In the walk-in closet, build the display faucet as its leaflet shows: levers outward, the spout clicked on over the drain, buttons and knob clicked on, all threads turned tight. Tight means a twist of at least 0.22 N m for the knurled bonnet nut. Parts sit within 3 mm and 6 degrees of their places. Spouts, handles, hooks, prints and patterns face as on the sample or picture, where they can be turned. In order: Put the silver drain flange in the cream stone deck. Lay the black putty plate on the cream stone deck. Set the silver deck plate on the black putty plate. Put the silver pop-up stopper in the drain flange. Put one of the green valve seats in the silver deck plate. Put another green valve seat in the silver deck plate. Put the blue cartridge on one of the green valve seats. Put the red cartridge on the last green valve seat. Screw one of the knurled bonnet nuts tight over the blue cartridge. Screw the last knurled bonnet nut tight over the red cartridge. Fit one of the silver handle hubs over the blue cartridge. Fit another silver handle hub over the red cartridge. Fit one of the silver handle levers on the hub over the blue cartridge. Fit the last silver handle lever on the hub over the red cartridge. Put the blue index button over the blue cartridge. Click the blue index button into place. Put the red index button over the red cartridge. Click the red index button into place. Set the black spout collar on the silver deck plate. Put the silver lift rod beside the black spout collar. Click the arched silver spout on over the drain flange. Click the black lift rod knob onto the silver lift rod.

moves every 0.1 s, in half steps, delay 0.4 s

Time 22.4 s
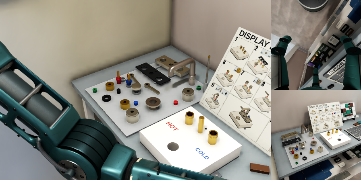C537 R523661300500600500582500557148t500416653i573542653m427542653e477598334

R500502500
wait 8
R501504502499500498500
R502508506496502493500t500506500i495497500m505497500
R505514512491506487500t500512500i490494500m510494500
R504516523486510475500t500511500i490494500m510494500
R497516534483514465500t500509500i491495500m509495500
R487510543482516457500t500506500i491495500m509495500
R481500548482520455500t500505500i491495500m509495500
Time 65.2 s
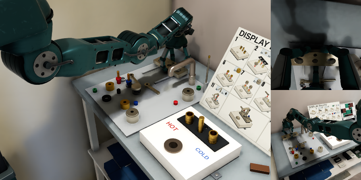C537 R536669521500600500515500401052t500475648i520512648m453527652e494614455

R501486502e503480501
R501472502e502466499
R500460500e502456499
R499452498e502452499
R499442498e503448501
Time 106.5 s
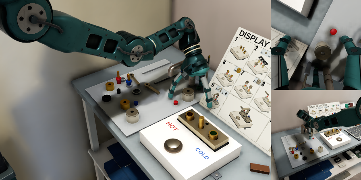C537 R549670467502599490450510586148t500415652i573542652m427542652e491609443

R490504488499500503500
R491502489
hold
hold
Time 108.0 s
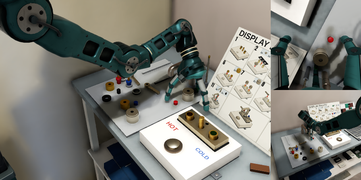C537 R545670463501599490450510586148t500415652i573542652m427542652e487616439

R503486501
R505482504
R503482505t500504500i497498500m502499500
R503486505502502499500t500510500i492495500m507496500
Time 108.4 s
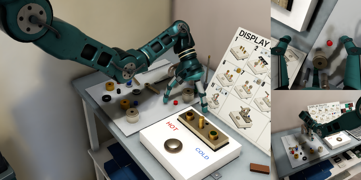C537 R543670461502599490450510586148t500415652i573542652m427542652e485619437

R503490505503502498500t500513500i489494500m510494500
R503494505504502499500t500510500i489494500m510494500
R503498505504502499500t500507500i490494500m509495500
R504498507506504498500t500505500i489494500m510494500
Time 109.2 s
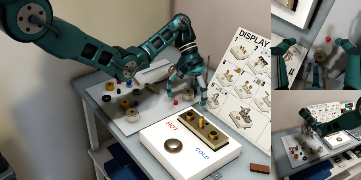C537 R544664462503600493451508587122t500430653i559534652m440535653e486618437

R502496503506504501500t500509500i490494500m510494500
R502496503504502499500t500509500i490494500m510494500
R502498503506502498500t500509500i490494500m510494500
R502498503506504498500t500509500i490494500m511494500
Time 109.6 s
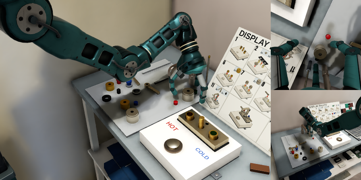C537 R545663463504600496453505588097t500438653i546526652m452528653e486618437

R502496503504504499500t500512500i490494500m511494500
R502498503504504499500t500512500i490494500m511494500
R502500503506504501500t500512500i490494500m511494500
R501502502506504501500t500513500i495497500m507496500
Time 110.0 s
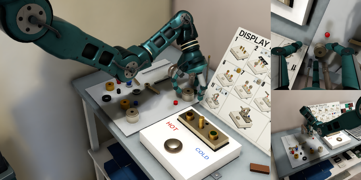C537 R545662464504600500455501589071t500449653i534519652m464521653e487618436

R502502503504502499500t500513500i496497500m506497500
R502504503506502498500t500513500
R502502503506502498500t500502499i494497498m506496498
R502502503504504499500t500502500i499499500m501499500
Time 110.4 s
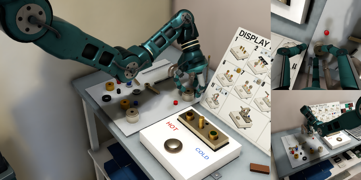C537 R546661465504600504458498591043t500463653i522513653m476514653e487618436

R503502505504504499500t500503500
R503502505504504499500t500504500m499501500
R503502505506502498500
R504502507506502498500
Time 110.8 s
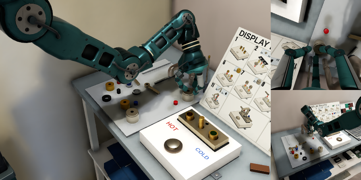C537 R546661465505600508459495591025t500477653i517510652m482510653e487618435

R504502507506502498500
R505502508
R505504508503502498500
R505504508503502498500
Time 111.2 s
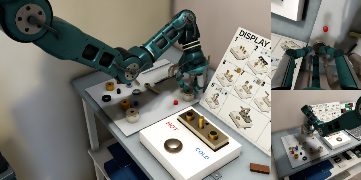C537 R547661466505599511462492592023t500479653i517510652m483510652e487618435

R504506507505502497500
R505506508
R505506508503502498500
R507504510505502497500
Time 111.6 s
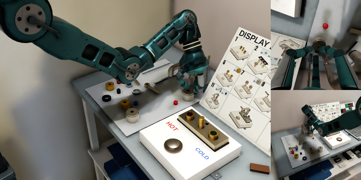C537 R548661468507599514463489592023t500479652i517510653m483510652e488618435

R507504510
R508504509503500498500
R509504511503500498500
R507506510505500497500
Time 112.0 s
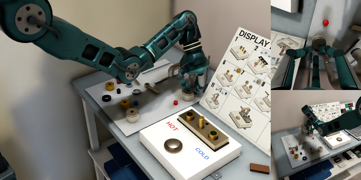C537 R549662470508598517464488592023t500479652i517510653m483510652e488618435

R508506512505500497500
R508506512
R508504512502500496500
R507504510502500496500
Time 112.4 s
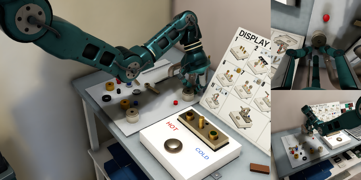C537 R550662472510598519464486592023t500479652i517510653m483510652e488617435

R507504510502500496500
R507502507503500498500
R504502507
hold
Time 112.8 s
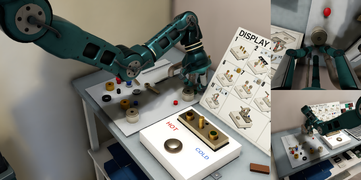C537 R552663474512597522464484592023t500479652i517510653m483510652e489617436

R501502502
hold
hold
R499512498496502501500
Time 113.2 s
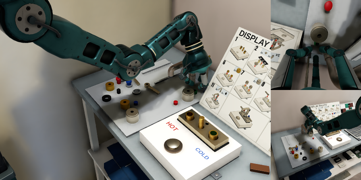C537 R553663476514596524463483591023t500479652i517510653m483510652e489616436

R496522498491502504500
R494528499487502506500
R494528499487502506500
R496526498489500505500
R496522498491500504500
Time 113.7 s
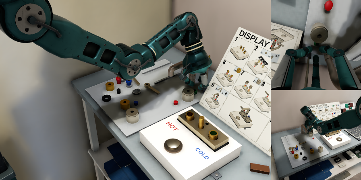C537 R553664476514597522464485592023t500479652i517510653m483510652e489616437

R497516499492500503500
R497512499494500502500
hold
hold
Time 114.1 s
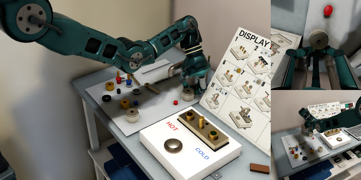C537 R552669475510599513465491593023t500479652i517510653m483510652e490612440

hold
Rt500505500i496498500m504498500
hold
Rt500505500i496498500
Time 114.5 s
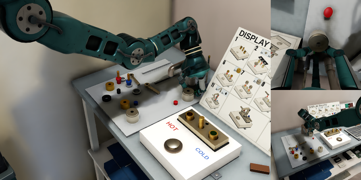C537 R551671475509599510465494594023t500480652i517510652m483510652e491610441

Rt500505500i496498500m504498500
Rt500501500i499500500m501500500
Rt500503498i495497497m505497497
Rt500506497i491495495m509495495
Rt500508496i489494494m511494494
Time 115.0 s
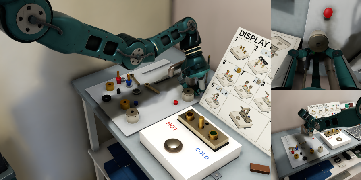C537 R551671475509599510465494594015t500485653i514508653m486508652e491610441

hold
hold
hold
hold
R502502503
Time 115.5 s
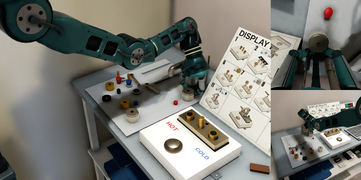C537 R551671475509599510465494594012t500486652i512507652m487508652e491610441

hold
hold
hold
R503496501503500501500
R503490501506500498500
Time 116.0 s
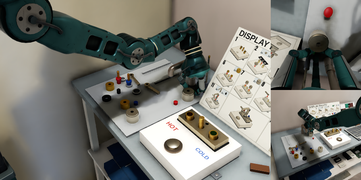C537 R551671475509599510465494594012t500486652i512507652m487508652e491610441

R506482501509500496500
R506478501513500494500
R506472501516498495500
R506468501516498495500
R501464494509498496500
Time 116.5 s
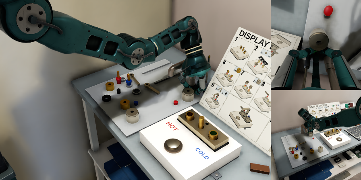C537 R552670475509599512465492593012t500486652i512507652m487508652e491610441

R493462486
R485458469500496500500
R482454457500490500500
R480458444497478499500
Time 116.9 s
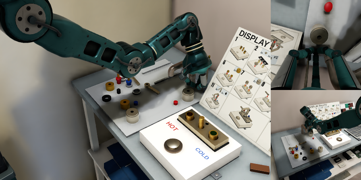C537 R553664476513597522464484592012t500486652i512507652m487508652e489615437

R480466437494470499500
R480476432493464500500
R481482431493462500500
R483486430493462500500
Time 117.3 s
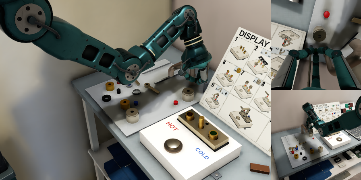C537 R551655470513596524461483590012t500486652i512507652m487508652e487619433

R484488427493464500500
R484490427493464500500
R484490427493462500500
R484494427493462500500
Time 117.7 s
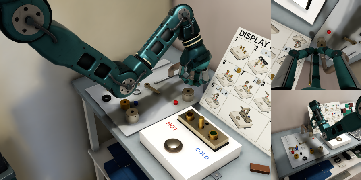C537 R546648457508597523440487579012t500486652i512507652m487508652e484625426

R484498427493462500500
R482506428493462500500
R484510432493464500500
R487520447496466501500
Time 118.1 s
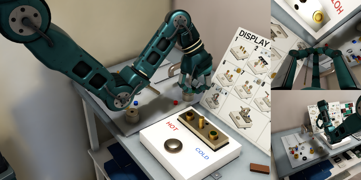C537 R543646442503598519422490561012t500486652i512507652m487508652e482630417

R491526465496472501500
R495522484497482499500
hold
hold
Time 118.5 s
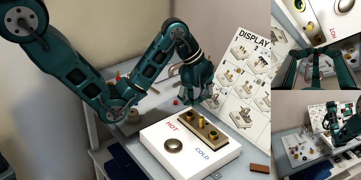C537 R539646427499599515408493539012t500486652i512507652m487508652e479634409

hold
hold
R500504500
R500508500
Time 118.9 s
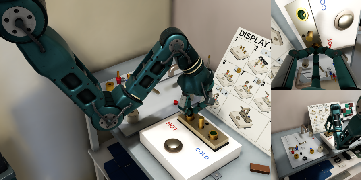C537 R538649422497599513404494526012t500486652i512507652m487508652e475636405

R500510500
R500512500
R500512500
R500514500
R500510500
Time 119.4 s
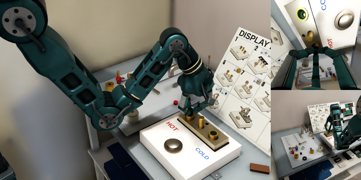C537 R538650422497599513404494526012t500486652i512507652m487508652e475636405

R500502500
Ri491495495m510493494
hold
hold
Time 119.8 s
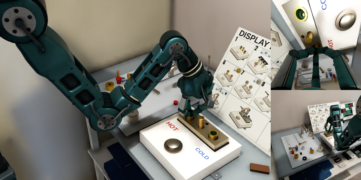C537 R538652422497599513404494526012t500486652i512507652m487508652e474637405

hold
hold
Ri492496496m508494496
Rt500503498i496498498m504497498
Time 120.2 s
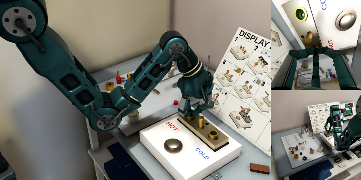C537 R538652422497599513404494526012t500486652i512507652m487507652e474637405

Rt500499500i501500500m499500500
hold
Rt500498500i501501500m499501500
Rt500498500i502501500m498501500
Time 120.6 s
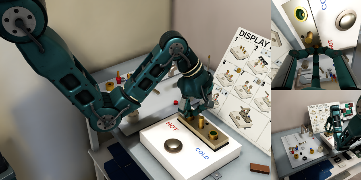C537 R538652422497599513404494526012t500486652i512507652m487508652e474637405

Rt500497500i503502500m497502500
hold
Rt500498500m499501500
Rt500498500i502501500
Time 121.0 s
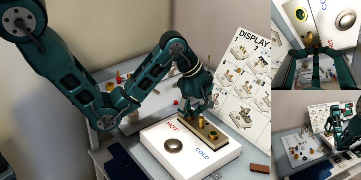C537 R538652422497599513404494526016t500484652i514508652m485509652e474637405

hold
Rm499500500
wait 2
R499496503492500498500
R501490504486500497500
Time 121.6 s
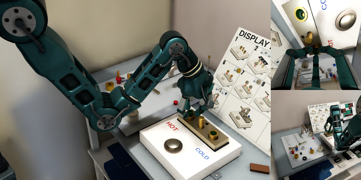C537 R538652422497599513404494526024t500480652i518510652m483510652e474637405

R499486506483500497500
R499488503483500497500
R499492503487498499500
hold
R500502500500500500500
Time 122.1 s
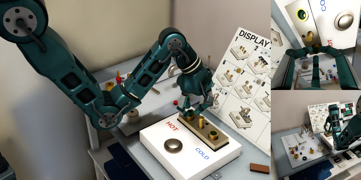C537 R538650423499600507404497526024t500480652i518510652m482510652e474637407

Rt500502500i498499500m502499500
Rt500504500i496498500m504498500
Rt500504500
Rt500504500i496498500m504498500
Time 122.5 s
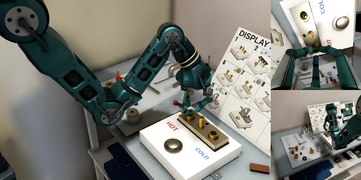C537 R538648423499600500403499526024t500480652i518510652m482510652e475636409

Rt500504500i496498500m504498500
Rt500504500i496498500m504498500
Rt500504500i496498500m504498500
Rt500504500i496498500m504498500
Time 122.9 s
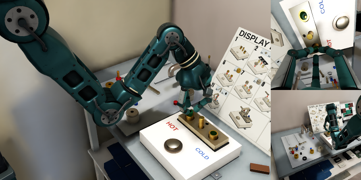C537 R538648423500600500403500526017t500484652i515508652m485508652e475636409

Rt500504500i496498500m504498500
Rt500504500i496498500m504497500
Rt500504500i496498500m504497500
Rt500501500i499499499m501499499
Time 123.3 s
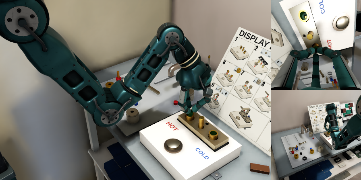C537 R538649423500600500403500526007t500488652i510506652m490506652e475636409

Rt500504498i494497497m506497497
Rt500505498
hold
Rt500504498
hold
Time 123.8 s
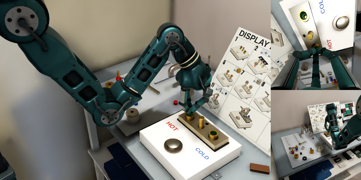C537 R538649423500600500403500526001t500492653i508504653m492504653e475636409

hold
R500504500
R500508500499500498500
R499512498
R499512498
R499514498
R500516500
R500514500
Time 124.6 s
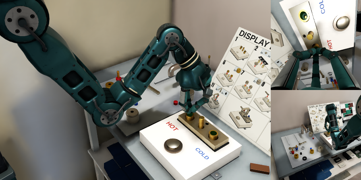C537 R538649423500600500403500526000t500492653i507504653m493504653e475636409

hold
hold
hold
R500506500
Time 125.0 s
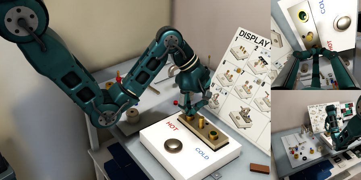C537 R538651423500600500403501526000t500492653i507504653m493504653e473637408

R500510500
R500514500
hold
Rt500507497i491495495m509495495
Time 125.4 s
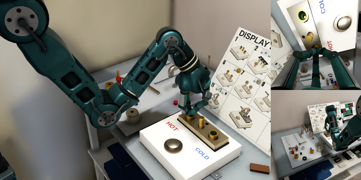C537 R538651423500600500403501526000t500492653i507504653m493504653e473637408

Rt500515492i481489487m519489487
Rt500522486i473485478m527484478
Ri474485479
Rm526485479
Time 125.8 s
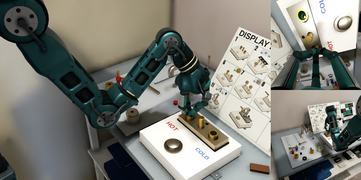C537 R538652423501600500403501526000t500492652i507504653m493504653e473637408

R498508501
R498502501
R498494501t500520488m525485480
R500486500t500513491i482490486m518490486
R500482500t500499498i498499496m502499496
Rt500488500i510506500m490506500
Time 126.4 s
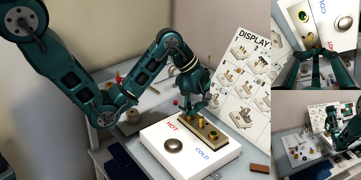C537 R538652422501600500404501526000t500494652i506503652m494503652e473637408

R500498500t500488501i511506501m489506501
hold
hold
R500502500m499501500
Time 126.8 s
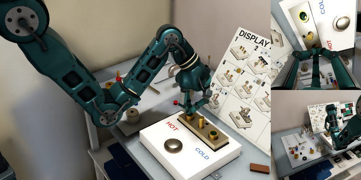C537 R538649423500600500403501526000t500492651i507504651m493504651e474636409

R500494500t500501500i499500500e507490503
R500482500e506476501
R500466500e504462502
R500456500e507452503
